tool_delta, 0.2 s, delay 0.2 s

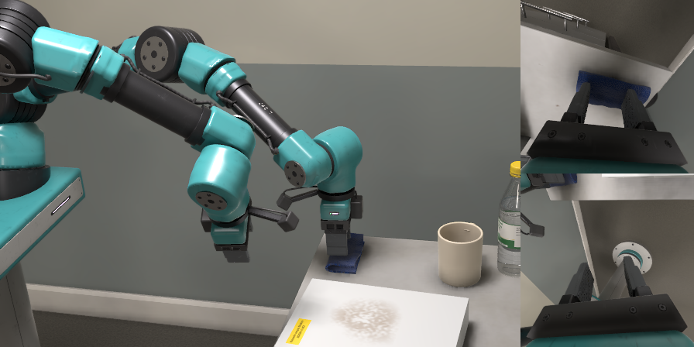R -97 738 1294, 8 87 49, -12 50 -86, 50. L 82 851 1465, 0 100 0, 18 0 98, 52. Camera 1643, -4 43 90, 100 8 0

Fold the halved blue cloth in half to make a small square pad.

R500500500 L500490493500500421496
